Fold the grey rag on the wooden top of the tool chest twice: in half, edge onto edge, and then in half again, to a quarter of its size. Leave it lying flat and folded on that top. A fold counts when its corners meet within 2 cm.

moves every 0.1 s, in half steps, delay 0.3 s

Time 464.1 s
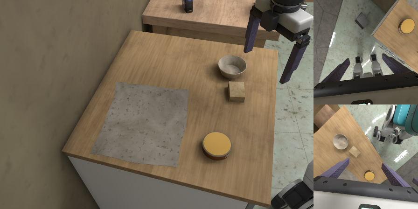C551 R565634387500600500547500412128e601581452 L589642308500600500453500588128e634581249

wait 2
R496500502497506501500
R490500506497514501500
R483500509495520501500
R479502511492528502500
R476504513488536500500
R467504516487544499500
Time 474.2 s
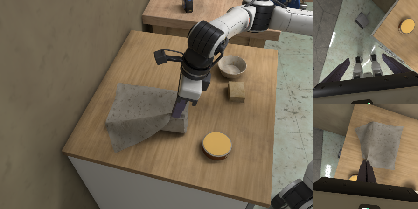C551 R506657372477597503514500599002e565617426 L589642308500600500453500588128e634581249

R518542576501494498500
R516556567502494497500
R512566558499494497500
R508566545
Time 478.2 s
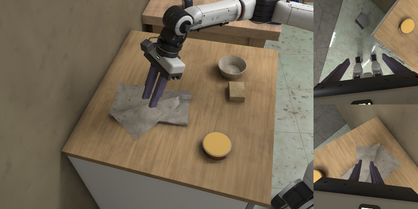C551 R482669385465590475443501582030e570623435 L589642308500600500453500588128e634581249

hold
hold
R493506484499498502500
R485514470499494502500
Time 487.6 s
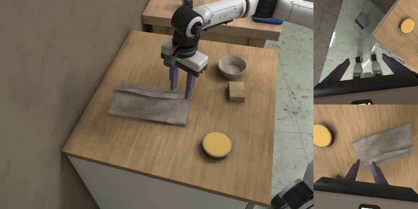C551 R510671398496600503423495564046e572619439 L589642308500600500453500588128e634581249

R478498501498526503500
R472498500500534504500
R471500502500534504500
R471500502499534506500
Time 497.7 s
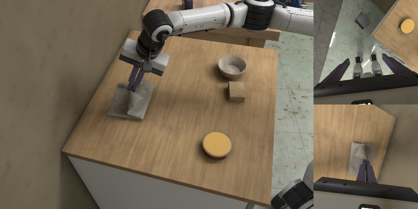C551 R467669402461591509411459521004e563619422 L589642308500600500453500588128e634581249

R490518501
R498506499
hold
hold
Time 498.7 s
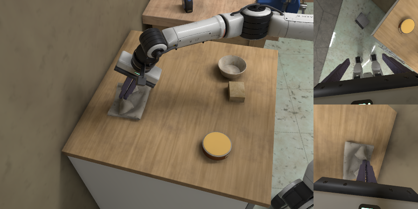C551 R461678403456589511413455520004e562622420 L589642308500600500453500588128e634581249

hold
hold
hold
R489496503501500505500
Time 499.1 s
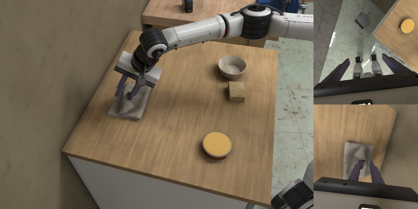C551 R461678403456589511413455520033e562622420 L589642308500600500453500588128e634581249

R479494504503500511500
R474496505502500515500
R467496508503500518500
R464496509504500516500
R467498508506500517496
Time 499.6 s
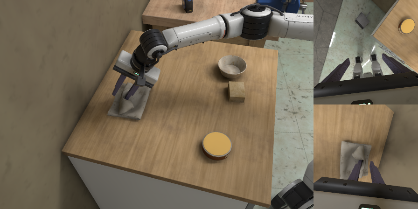C551 R458677404450586512417448520033e562623420 L589642308500600500453500588128e634581249

R473502507504500516500
R478504506503500514492
R485504502503500511500
R493506500500498507500
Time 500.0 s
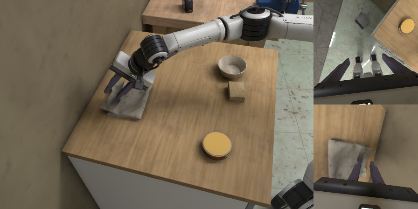C551 R450677406439578515424438518033e563624420 L589642308500600500453500588128e634581249

hold
R499500502
hold
hold
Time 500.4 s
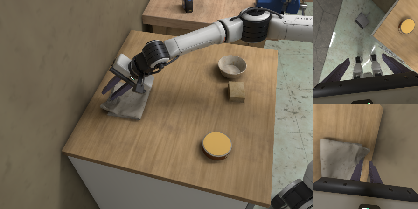C551 R448678406435575515427433517025e563626421 L589642308500600500453500588128e634581249

R506478501500502500506
R514458504500502500527
R531446507500500493500
R549442508497500486540
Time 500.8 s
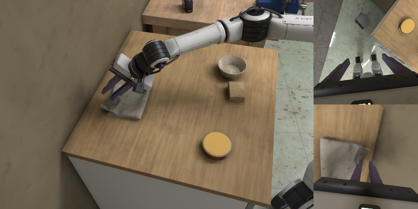C551 R449676406435575515428433517025e563625422 L589642308500600500453500588128e634581249

R568442510496500479540
R584446515495500474540
R592452517494500471536
R594458518492500470500
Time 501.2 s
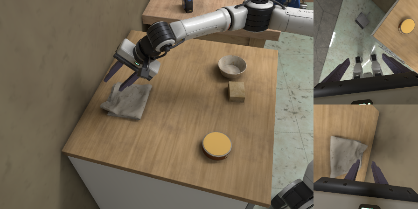C551 R457665408440579514423438518057e565621427 L589642308500600500453500588128e634581249

R593464516493500473500
R589470515495500474500
R576478513495500476500
R559482510495500481500
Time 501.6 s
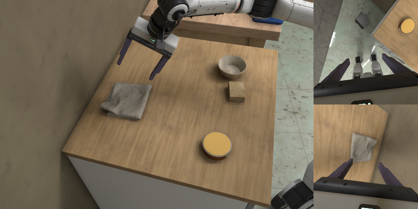C551 R479654412459591509412458521100e571615437 L589642308500600500453500588128e634581249

R534492506
R511498502499500495500
hold
hold
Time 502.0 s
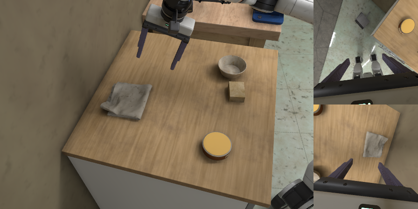C551 R492650414471595507407470522100e574614440 L589642308500600500453500588128e634581249

R478502489503500507468
R455504478503500514460
R436508467505500519460e484494476
R425512462505500524460e480498472
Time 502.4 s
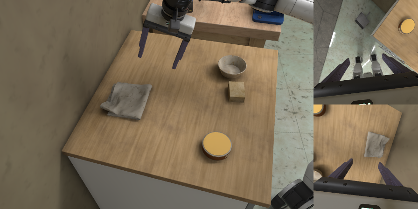C551 R490650413470595507407469521100e573614439 L589642308500600500453500588128e634581249

R419514461505500526500
R416518462505500526460
R416524462505500526460
R418530463507500527460
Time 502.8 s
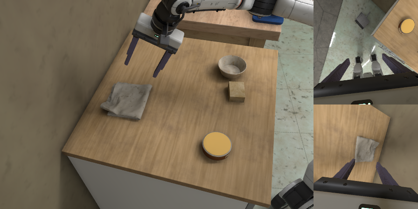C551 R475652406455589511413454520062e568614432 L589642308500600500453500588128e634580249

R421540469507500527477
R427550473505500526500
R440560480503500523500
R453568489504500516500
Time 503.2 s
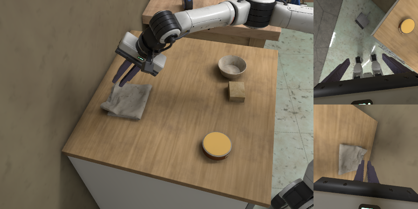C551 R457659398439578515424438518005e563618422 L589642308500600500453500588128e634581249

R471568494503500511500
R485560498
R493546500
R497532501
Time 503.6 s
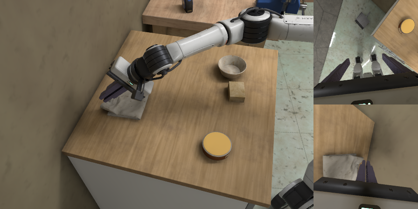C551 R446673395430570517432428516005e561625415 L589642308500600500453500588128e634581249

R500518500
R502502501500500500505
R506478501
R514458504499500497527
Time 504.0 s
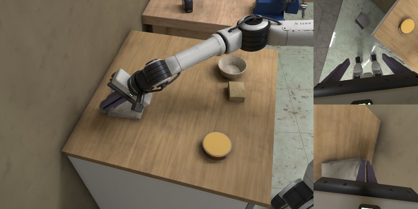C551 R445680395430569517433428516005e561628414 L589642308500600500453500588128e634581249

R531444507498500492500
R551438512498500485540
R569438518494500478500
R581442520493500473540
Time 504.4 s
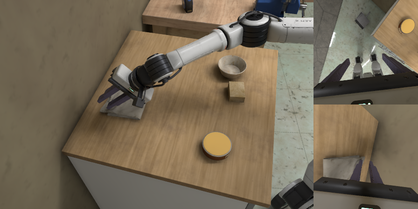C551 R449673395432571516431430516032e562624418 L589642308500600500453500588128e634581249

R592446522493500468534
R596452522492500467500
R594458521492500470500
R590464521494500471500
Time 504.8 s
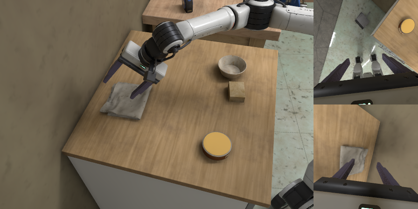C551 R466659400446583513419445519100e566617428 L589642308500600500453500588128e634581249

R575472519495500474500
R559478514496500479500
R534488506498500487500
R511496502
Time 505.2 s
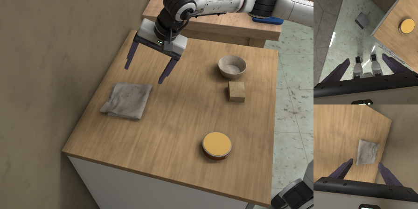C551 R485651404464593508409463521100e570614435 L589642308500600500453500588128e634581249

hold
hold
hold
hold
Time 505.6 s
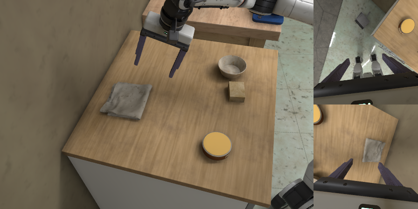C551 R489650405469595508408468521100e570613435 L589642308500600500453500588128e634581249

hold
hold
hold
hold
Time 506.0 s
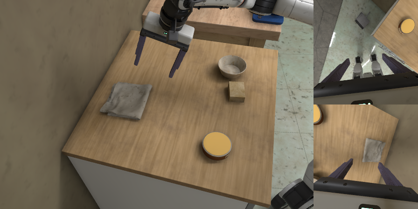C551 R489650405469595508408468521100e570613435 L589642308500600500453500588128e634581249

hold
hold
hold
hold
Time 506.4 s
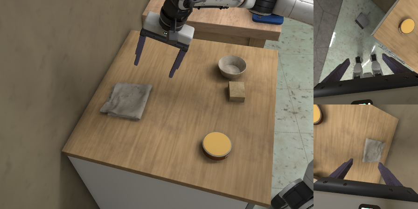C551 R489650405469595508408468521100e570613435 L589642308500600500453500588128e634581249

done
